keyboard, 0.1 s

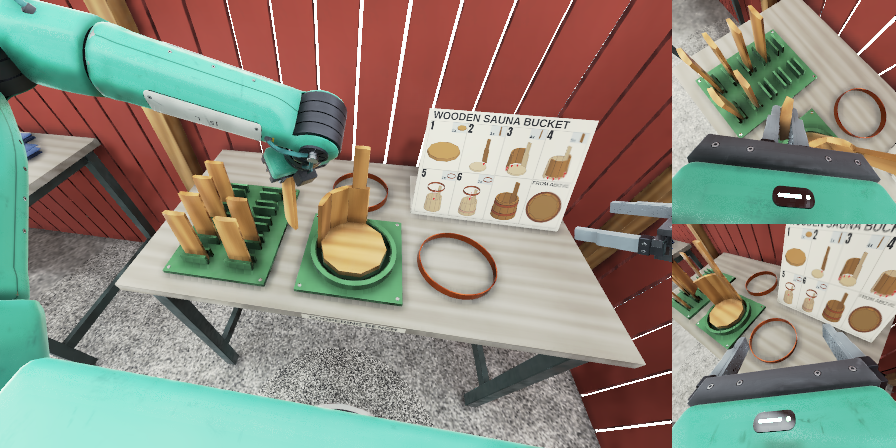R 449 324 302, -44 54 72, 85 1 52, 110. L -105 340 446, -39 77 50, 84 7 55, 13. Base. Camera 1389, 0 74 67, 100 0 0

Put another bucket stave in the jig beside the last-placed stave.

L> d10 f4 s8 e4 x13
